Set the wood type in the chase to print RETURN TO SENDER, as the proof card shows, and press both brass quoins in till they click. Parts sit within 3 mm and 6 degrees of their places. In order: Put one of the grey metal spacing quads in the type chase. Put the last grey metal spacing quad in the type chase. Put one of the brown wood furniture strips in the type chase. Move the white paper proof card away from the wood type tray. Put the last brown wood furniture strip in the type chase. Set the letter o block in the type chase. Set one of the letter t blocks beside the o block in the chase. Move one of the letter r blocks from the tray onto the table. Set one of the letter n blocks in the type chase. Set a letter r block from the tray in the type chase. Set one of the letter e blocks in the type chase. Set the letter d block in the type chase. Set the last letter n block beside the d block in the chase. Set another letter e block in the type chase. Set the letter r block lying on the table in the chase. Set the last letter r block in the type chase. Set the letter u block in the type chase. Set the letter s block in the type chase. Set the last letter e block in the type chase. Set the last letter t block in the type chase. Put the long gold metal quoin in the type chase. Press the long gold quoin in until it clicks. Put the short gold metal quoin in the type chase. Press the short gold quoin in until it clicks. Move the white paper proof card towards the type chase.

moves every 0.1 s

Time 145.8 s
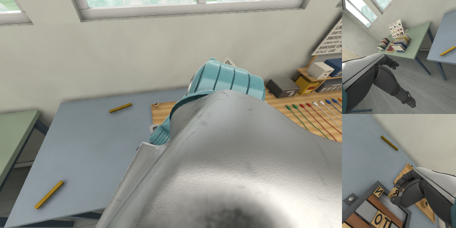C550 R478656337500600500478500597023t515527624i524566626m506565626e532577357 L380579195500600500594500466096t515512623i521394624m504394625e425578136 E430551

R494504490
hold
hold
R499500500
hold
R499500501
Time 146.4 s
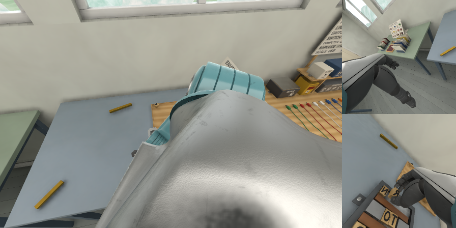C550 R476657334500600500482500598023t514527624i524565626m506565626e530581355 L380579195500600500594500466096t515512623i521394624m504394625e425578136 E430551

R499500501
R499500501
R499500500
hold
hold
R500508501500501500500
